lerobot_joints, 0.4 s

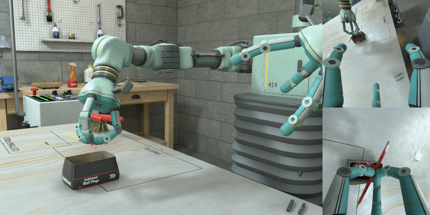R joints 90 7 -84 40 -107 70 -152, 759 -17 90, 41 38 -83, 89 -34 29, 2, tips 0 -13 133, 7 2 132, -6 5 133. L joints 74 59 -46 89 -95 101 -163, 535 271 215, 20 -74 -65, -96 -28 1, 142, tips 0 82 147, 71 -41 147, -71 -41 147. Torso joints 311. Camera 1007 622 265, -56 -82 -14, -83 56 0
{"right_j1.pos": 89.6, "right_j2.pos": 7.3, "right_j3.pos": -84.4, "right_j4.pos": 40.1, "right_j5.pos": -107.1, "right_j6.pos": 69.7, "right_j7.pos": -151.9, "right_grip.pos": 2, "right_thumb_x.pos": 0.0, "right_thumb_y.pos": -12.8, "right_thumb_z.pos": 132.7, "right_index_x.pos": 6.9, "right_index_y.pos": 2.1, "right_index_z.pos": 131.8, "right_middle_x.pos": -5.6, "right_middle_y.pos": 5.2, "right_middle_z.pos": 133.3, "left_j1.pos": 74.2, "left_j2.pos": 58.6, "left_j3.pos": -46.2, "left_j4.pos": 88.9, "left_j5.pos": -95.4, "left_j6.pos": 101.0, "left_j7.pos": -162.6, "left_grip.pos": 100, "left_thumb_x.pos": 0.0, "left_thumb_y.pos": 82.0, "left_thumb_z.pos": 146.6, "left_index_x.pos": 71.1, "left_index_y.pos": -41.0, "left_index_z.pos": 146.5, "left_middle_x.pos": -71.1, "left_middle_y.pos": -41.1, "left_middle_z.pos": 146.5, "t1.pos": 310.7}

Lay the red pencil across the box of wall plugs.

{"right_j1.pos": 86.7, "right_j2.pos": 7.2, "right_j3.pos": -84.4, "right_j4.pos": 39.8, "right_j5.pos": -107.3, "right_j6.pos": 66.7, "right_j7.pos": -151.4, "right_grip.pos": 0, "right_thumb_x.pos": 0.0, "right_thumb_y.pos": -9.8, "right_thumb_z.pos": 130.7, "right_index_x.pos": 3.8, "right_index_y.pos": 2.2, "right_index_z.pos": 130.3, "right_middle_x.pos": -2.6, "right_middle_y.pos": 0.3, "right_middle_z.pos": 130.6, "left_j1.pos": 74.2, "left_j2.pos": 58.6, "left_j3.pos": -46.2, "left_j4.pos": 89.0, "left_j5.pos": -95.4, "left_j6.pos": 101.0, "left_j7.pos": -162.6, "left_grip.pos": 100, "left_thumb_x.pos": 0.0, "left_thumb_y.pos": 82.0, "left_thumb_z.pos": 146.6, "left_index_x.pos": 71.1, "left_index_y.pos": -41.0, "left_index_z.pos": 146.5, "left_middle_x.pos": -71.1, "left_middle_y.pos": -41.1, "left_middle_z.pos": 146.5, "t1.pos": 310.7}
